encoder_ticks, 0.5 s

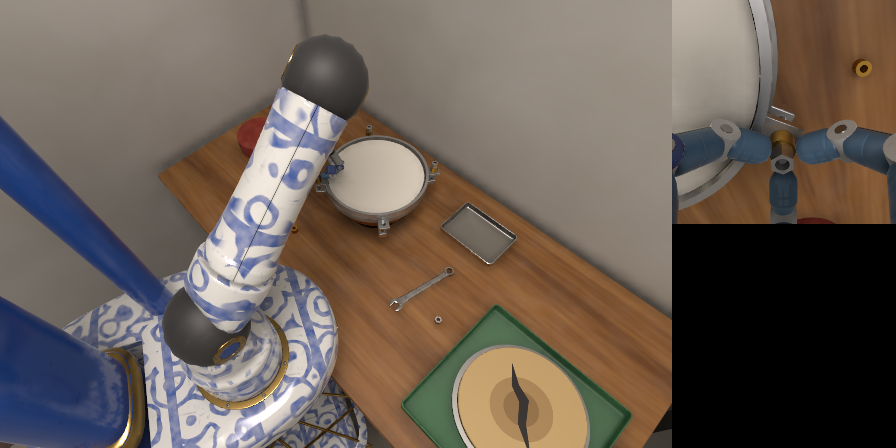R joints -23 45 44 107 -42 46 -68, 306 377 891, -1 1 -100, -93 38 1, 19, tips 0 -17 133, 15 9 133, -15 8 133. Torso joints 567. Base. Camera 191 -252 1642, 13 54 -83, 94 -33 -7
1788,2560,2554,3266,1569,2572,1273,19,0,-17,133,15,9,133,-15,8,133,567,0,0,2048

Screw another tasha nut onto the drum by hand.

1884,2646,2705,3270,1418,2655,635,12,0,-12,133,10,6,133,-10,6,133,568,0,0,2048
